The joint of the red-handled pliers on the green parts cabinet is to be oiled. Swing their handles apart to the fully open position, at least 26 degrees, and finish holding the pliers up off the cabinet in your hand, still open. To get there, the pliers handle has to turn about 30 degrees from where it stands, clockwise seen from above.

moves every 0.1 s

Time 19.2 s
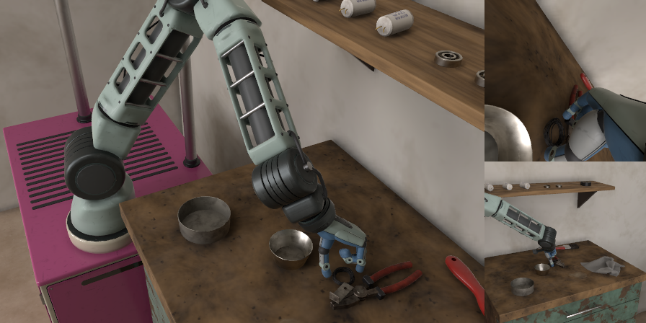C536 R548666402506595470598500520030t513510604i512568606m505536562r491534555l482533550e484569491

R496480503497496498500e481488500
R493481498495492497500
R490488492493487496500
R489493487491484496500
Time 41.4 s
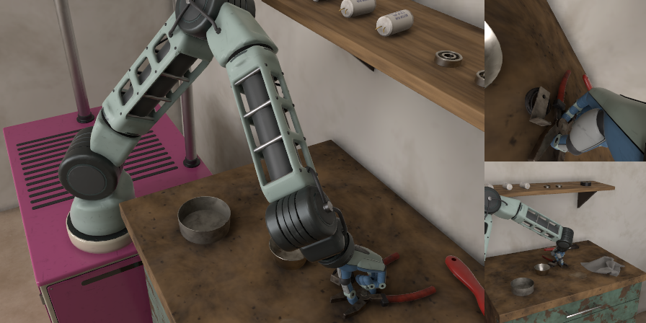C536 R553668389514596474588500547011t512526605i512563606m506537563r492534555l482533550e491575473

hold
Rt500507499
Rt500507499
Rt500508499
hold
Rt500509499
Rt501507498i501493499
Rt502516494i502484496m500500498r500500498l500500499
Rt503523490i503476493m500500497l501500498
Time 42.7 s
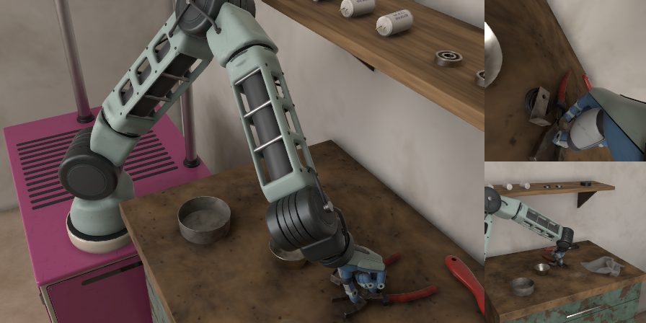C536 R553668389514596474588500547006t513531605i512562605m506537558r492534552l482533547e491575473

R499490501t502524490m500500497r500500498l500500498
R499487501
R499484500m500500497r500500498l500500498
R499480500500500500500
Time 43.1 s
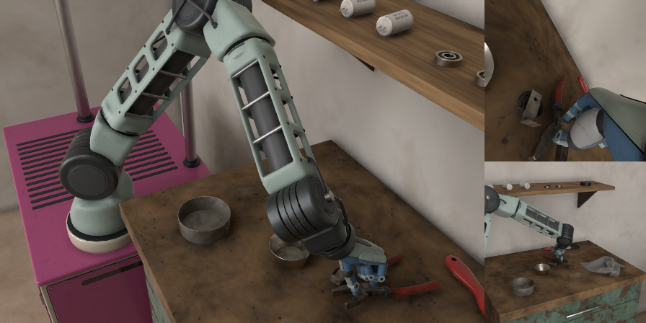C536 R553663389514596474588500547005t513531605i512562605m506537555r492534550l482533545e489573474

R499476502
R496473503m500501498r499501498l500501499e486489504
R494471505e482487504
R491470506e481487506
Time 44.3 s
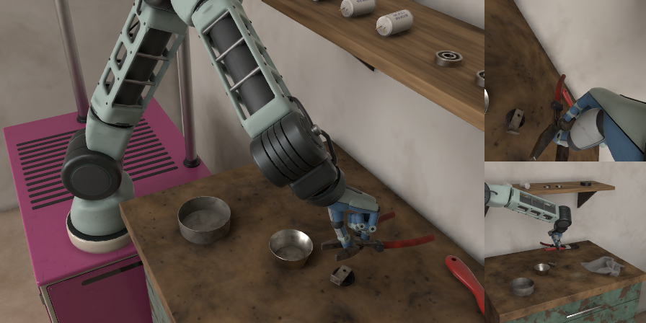C536 R547641393513596474588500547006t512531605i512562605m506538553r491534548l482534543e475564479

hold
hold
R499498501
hold
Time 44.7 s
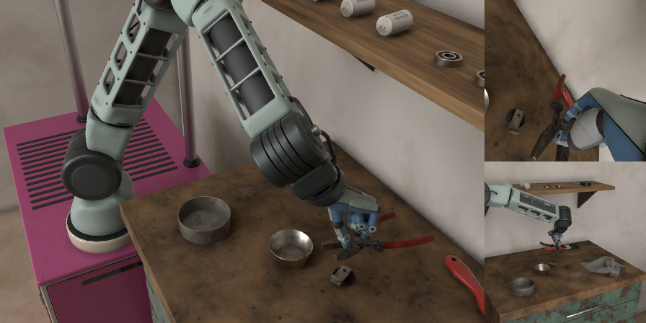C536 R547641393513596474588500547006t512531605i512562605m506538553r491534548l482534543e475564479

hold
hold
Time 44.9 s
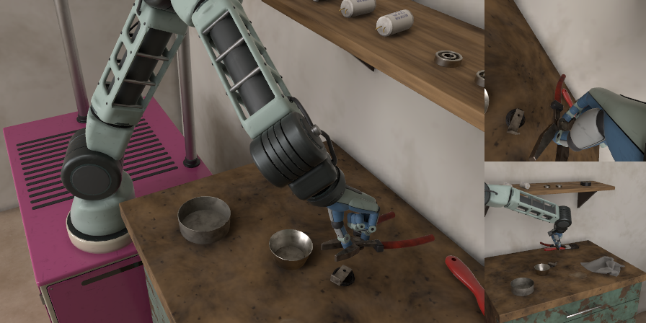C536 R547641393513596474588500547006t512531605i512562605m506538553r491534548l482534543e475564479

hold
hold
hold
hold
hold
hold
hold
hold
hold
hold
hold
hold
hold
hold
hold
hold
hold
hold
hold
hold
hold
hold
hold
hold
hold
hold
hold
hold
hold
hold
hold
hold
hold
hold
hold
hold
hold
hold
hold
hold
hold
hold
hold
hold
hold
hold
hold
hold
hold
hold
hold
hold
hold
Rt503522490r500501499l500501499
hold
hold
hold
hold
hold
hold
hold
hold
hold
hold
hold
hold
hold
hold
hold
hold
hold
hold
hold
hold
hold
hold
hold
hold
hold
hold
hold
hold
hold
hold
hold
hold
hold
hold
hold
hold
hold
hold
hold
hold
hold
hold
Rt503521491r500501500
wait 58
done
